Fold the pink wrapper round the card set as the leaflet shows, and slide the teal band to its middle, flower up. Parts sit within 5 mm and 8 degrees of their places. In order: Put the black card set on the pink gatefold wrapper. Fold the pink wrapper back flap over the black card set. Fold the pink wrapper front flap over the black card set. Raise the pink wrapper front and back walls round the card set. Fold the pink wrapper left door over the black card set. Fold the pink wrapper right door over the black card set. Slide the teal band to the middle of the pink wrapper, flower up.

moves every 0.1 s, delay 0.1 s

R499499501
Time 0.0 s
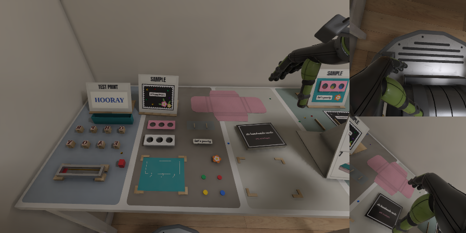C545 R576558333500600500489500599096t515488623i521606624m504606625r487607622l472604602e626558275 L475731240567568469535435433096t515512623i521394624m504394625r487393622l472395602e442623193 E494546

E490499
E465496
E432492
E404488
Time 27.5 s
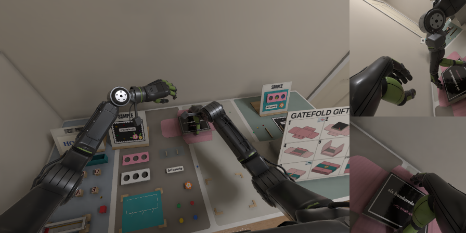C549 R525651370494600501482498598096t515478617i521617617m504615620r487616616l473610599e573616282 L496610371540577549418554483020t515470624i521436625m504435625r488435621l473433609e423605282 E493549

hold
Rt500501500
hold
R500498499
R500494499
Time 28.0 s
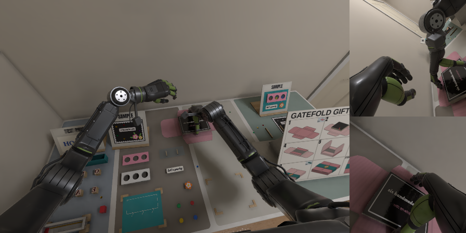C549 R525651370494600501482498598096t515479618i521615619m504616620r487616616l472612596e573616282 L496610371540577549418554483020t515470624i521436625m504435625r488435621l473433609e423605282 E493549

R500487499t500503502i500496502m500496502r500496503l500497502
R501479502499500500500t500503501i500498500m500498500
R503472507498500500500t500503502i500496503m500495503r500496503l500497503 L502500498
R507470519495501500500t500509504i500491505m500489504r500494503l500495504 L512510496500498501500
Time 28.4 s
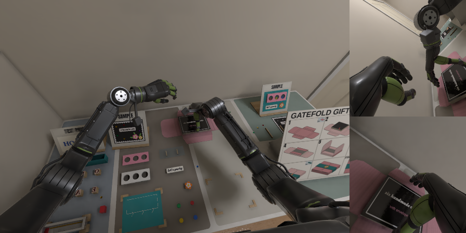C549 R525645371494600500482499598096t515482619i521612620m504613621r487613619l472610598e574615284 L496610371540577549418554483020t515470624i521436625m504435625r488435621l473433609e423605282 E493549

R510473529492502500500t500508504r500493503 L523522493499497502500
R505485534488500503500t500505502i500499500m500501500l500495503 L531530491499496503500
R498498533485498506500t500497499i500501500m500498501 L533532490499495503500
R494508522488497506500t500499500i500498501r500496500l500497502 L533532489499494503500
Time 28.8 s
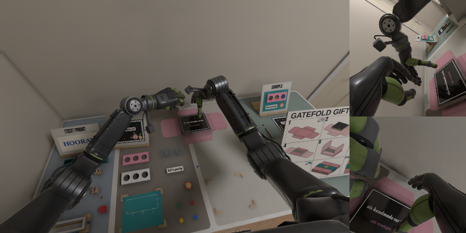C549 R528637383492599485482513598096t515489623i521606623m504606624r487606622l472604602e569605297 L506620369535579550417551478020t515470624i521436625m504435625r488435621l473433609e428609280 E493549

R494514510494498504500t500500501i500496502m500497501l500499501 L530532489499494503500
R496513501t500503501i500495502m500498500 L521529493499495502500
Rt500504502l500499501 L510526499
Rt500503501i500497501 L504524503
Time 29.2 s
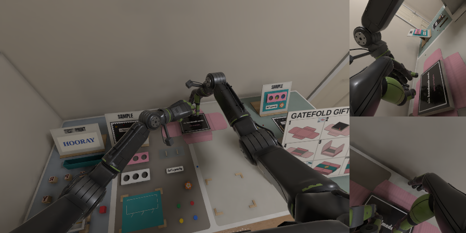C549 R526642387487596476479521596096t515488623i521603625m504603625r487603622l472603603e563598304 L516634366528581551417547471020t515470624i521436625m504435625r488435621l473433609e438614275 E493549

R499499499500500500500t500503501i500499500 L502522505
L501519504
L501515502
L500511500
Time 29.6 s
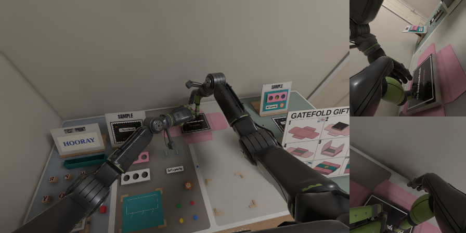C549 R526642387487596476479521596093t515492624i520598627m504602625r487603622l472601604e563598304 L518645368528581551417547471020t515470624i521436625m504435625r488435621l473433609e441614276 E493549

R500499498 L500508499
L499507498
L500507498
Lt502504501
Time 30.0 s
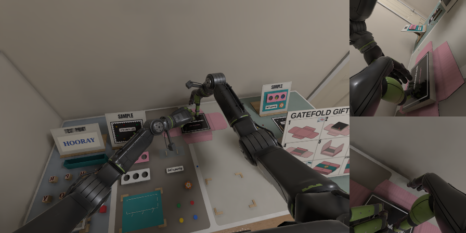C549 R526642388487596476479521596093t515492624i520598627m504602625r487603622l472601604e563598305 L518647369528581552417548471016t513466623i521436625m504435625r488435621l473433609e441614277 E493549

Lt503506502
Lt504508502
Lt504509502
Lt505510503
L499507498t505511503
L499510498t505512503
L499511497t506512503
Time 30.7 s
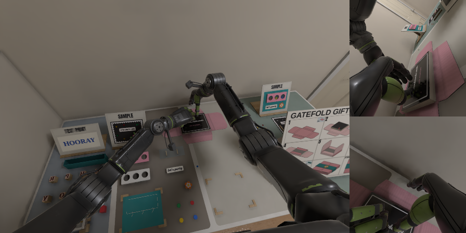C549 R526642388487596476479521596093t515492624i520598627m504602625r487603622l472601604e563598305 L518647369528581552417548471016t513466623i521436625m504435625r488435621l473433609e442614277 E493549

Lt506514503
Lt507515503
Lt507517503
Lt508518503
R500503500 L500512498t508519503
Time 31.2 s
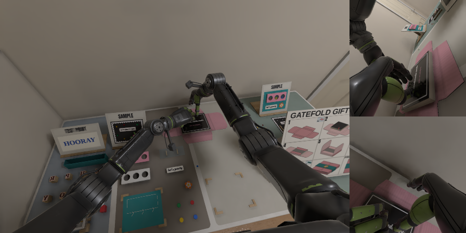C549 R526642388487596476479521596093t515492624i520598627m504602625r487603622l472601604e563598305 L518647369528580552417548471015t513465623i521436625m504435625r488435621l473433609e442614277 E493549

R501507499500500499500 L500514497t508520503
R501511498 L499516497t509520504
R501513498 L499517497498501501500t509521504
R502511497 L499518497t510522504
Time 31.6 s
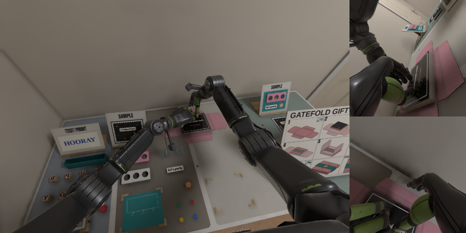C549 R526647388488596476479521596093t515491624i520598627m504602625r487603622l472601604e563599305 L518647370529580552417548471015t513466623i521436625m504435625r488435621l473433609e442614278 E493549

R502507495 L500519497t510524504
R502503494 L500520497t511525504
R502501494 Lt511526504
R503500495 Lt512528503
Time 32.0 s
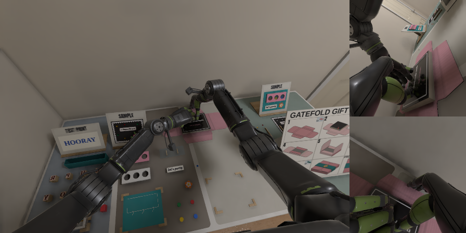C549 R527648386488597477479520596094t515492624i520598627m504604625r487603622l472601604e564601304 L518647370529580553417548472015t513465623i521436625m504435625r488435621l473433609e442613279 E493549

R502501497 Lt512529503
R501501499 L500521498t513530503
Lt514530503
Lt514530503
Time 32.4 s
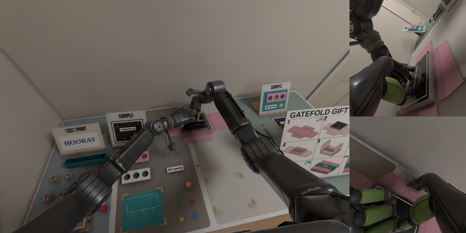C549 R527648384488597477479521596093t515491624i520598627m504603625r487603622l472601604e565602302 L518647370529580553417548472016t514467623i521436625m504435625r488435621l473433609e442613279 E493549

Lt515531503
hold
Lt515532503
R501501502
R501502504 Lt515532502
R501503505 Lt516532502
Lt516533502
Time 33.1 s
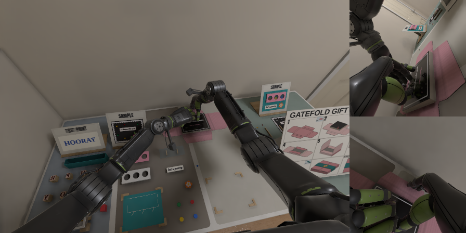C549 R527648385488597477479520596093t515491624i520598627m504602625r487603622l472601604e565602303 L518647371529580553417548472017t514467623i521436625m504435625r488435621l473433609e442613279 E493549

hold
R501502501 Lt515533502
Rm500502500
hold
R501502500 Lt514533502
R502502499m500503501
R502502499
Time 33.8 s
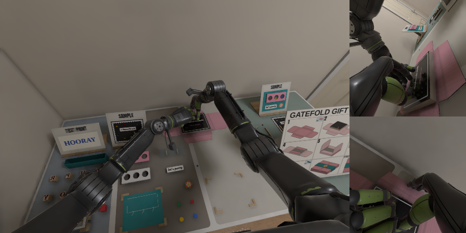C549 R527648385488597477479520596093t515491624i520598627m504602625r487603622l472601604e565602302 L518647371529580553417548472017t514468623i521436625m504435625r488435621l473433609e442613279 E493549

R501502499 Lt513533502
hold
Rm499499500
hold
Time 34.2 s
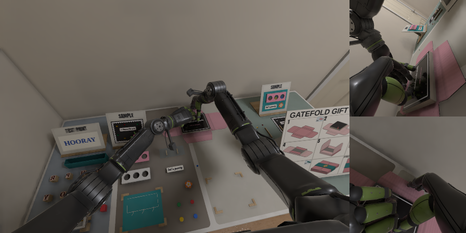C549 R528648384488597477479520596094t515491624i520598627m504605625r487603622l472601604e566603302 L518647371529580553417548472017t514468623i521436625m504435625r488435621l473433609e442613279 E493549

Rm499498500
R500502502m499498500 Lt512532502
R500501505m499497500
R499499509
R498497513
R497498513
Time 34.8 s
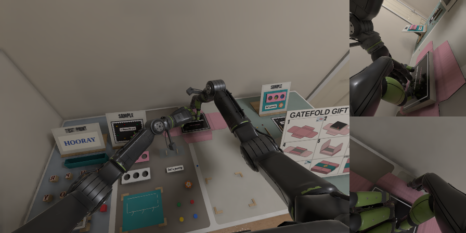C549 R527648386488596477479521596093t515491624i520598627m504602625r487603622l472601604e564601303 L518647371529580553417548472018t514468623i521436625m504435625r488435621l473433609e442613279 E493549

R499503509m500501500 Lt512531503
R500507503 Lt511531503
R501507498
R502505495 Lt511531503
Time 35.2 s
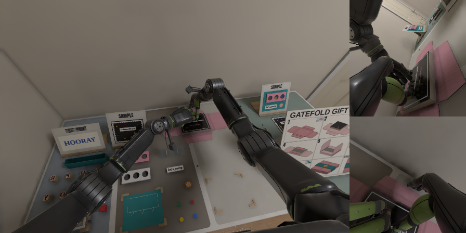C549 R527649388488597477479520596094t515491624i520598627m503603625r487603622l472601604e562599305 L518647371529580553417548472017t514468623i521436625m504435625r488435621l473433609e442613279 E493549

R502505493m501499500
R502505493
R502505494
R502504496m500496501
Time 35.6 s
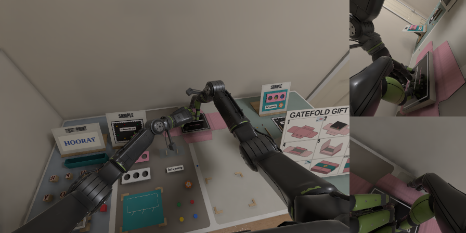C549 R527649386488597478479519596094t515491624i520598627m504605624r487603622l472601604e564601303 L518647371529580553417548472017t514468623i521436625m504435625r488435621l473433609e442613279 E493549

hold
Rm500495502 Lt511531502
Rm500494502
hold
Rm499493501
R501505498 Lt511531503
R502505497m499493501
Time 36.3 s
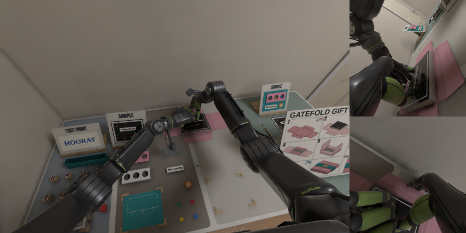C549 R527649385488597478479519596095t515491624i520598627m504605625r487603621l472601604e565602302 L518647370529580553417548472017t514468622i521436625m504435625r488435621l473433609e442613279 E493549

R502505496m500492501 Lt511530503
R502505496m500491501
Rm500489502 Lt511530504
Rm499488502 Lt511529504
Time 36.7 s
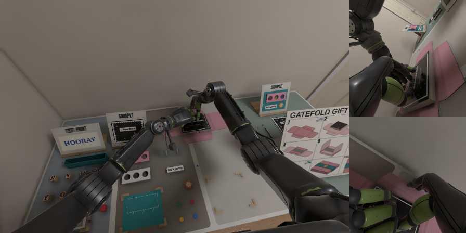C549 R527649385488597479479519596096t515491624i520598627m504607625r487603621l472601604e565603302 L518647370529580553417548472017t514467622i521436625m504435625r488435621l473433609e442613279 E493549

Rm499487502
Rm499486502
R502504498m500485501
R502504497m500484501
R503503495m500483501
R503502493m500482501 Lt510530503
R503499492m500480501
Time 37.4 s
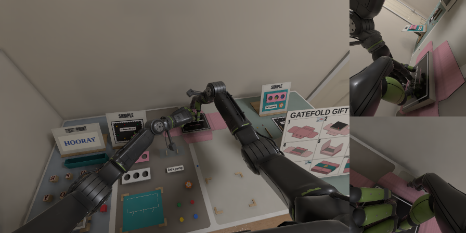C549 R528649384488597478479519596096t515492624i520598627m504609624r487603621l472601604e566604301 L519647370529580553417548472016t514467623i521436625m504435625r488435621l473433609e443613278 E493549

R502494494m500477501
R502491496m500474502
R501491498m500473502
R501495498m500473501 Lt510531503
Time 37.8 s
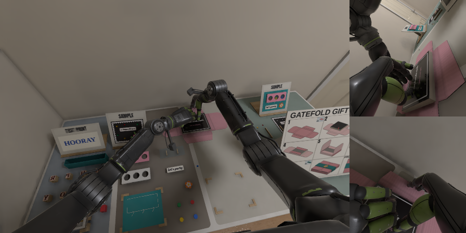C549 R528644383488597479479518596096t515492624i520598627m504608624r487603621l472601604e567603301 L518647370529580553417548472016t514467623i521436625m504435625r488435621l473433609e442613279 E493549

R501500498m500474500
R502503497m500476500
hold
hold
